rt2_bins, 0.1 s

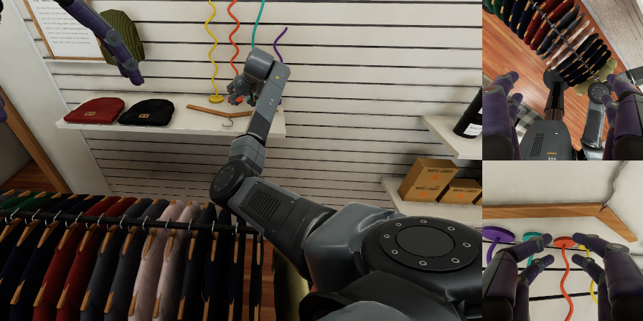R 820 -664 1326, 62 -29 -73, 43 90 0, 34, tips 22 -27 176, 22 27 176, -22 26 176, -22 -26 176. L 528 -83 1626, 0 0 -100, 0 -100 0, 151, tips 22 88 176, 22 -88 176, -22 -88 176, -22 88 176. Camera 115 -56 1765, 58 -50 -65, -65 -76 0

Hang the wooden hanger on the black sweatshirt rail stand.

0 130 127 123 128 128 128 198 128 128 128 128 128 128 128 128 128 128 128 128 128 128 128 128 128 128 0 128 128 128 128 128 128 128 128 128 128 128 128
